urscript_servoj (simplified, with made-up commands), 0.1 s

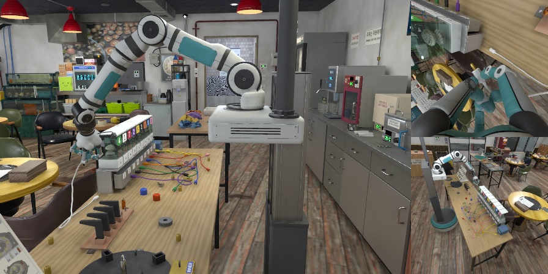R joints -1 56 85 -54 41 -11, 710 -123 1056, 19 -54 -82, 61 72 -33, 39, tips 0 28 100, 13 -1 143, 16 22 108, -16 22 109, -12 -1 143. Torso joints 919. Base. Camera 64 1146 1418, 12 -97 -21, -99 -12 -1
servoj([-0.0170, 0.9764, 1.4766, -0.9481, 0.7242, -0.1971])
rq_move(192)
set_thumb([0.000, 0.028, 0.100])
set_index([0.013, -0.001, 0.143])
set_middle([0.016, 0.022, 0.108])
set_ring([-0.016, 0.022, 0.109])
set_little([-0.012, -0.001, 0.143])
set_torso([0.919])
set_base([0.000, 0.000, 0.0000])

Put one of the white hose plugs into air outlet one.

servoj([-0.0034, 0.9132, 1.4898, -0.8683, 0.7248, -0.1330])
rq_move(193)
set_thumb([0.000, 0.028, 0.099])
set_index([-0.002, 0.000, 0.135])
set_little([0.002, 0.000, 0.136])
set_base([0.000, 0.000, 0.0001])
